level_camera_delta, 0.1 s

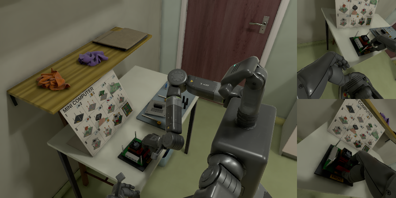R -4 935 718, -12 98 12, -74 -17 64, 1, tips 15 36 124, 16 59 126, 6 44 72, -10 39 64, -21 39 59. L -59 896 488, 69 62 37, 68 -37 -63, 20, tips 15 -29 124, 21 -64 125, 4 -64 125, -12 -65 122, -27 -67 109. Base. Camera 990, 0 64 77, 100 0 0

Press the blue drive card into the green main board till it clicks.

R500491500500500500501t500500500i500500500m501500502r500501501l500500500 L500500500500500500499t500500500i500500501m500500500r500499500l500500500 B500500500
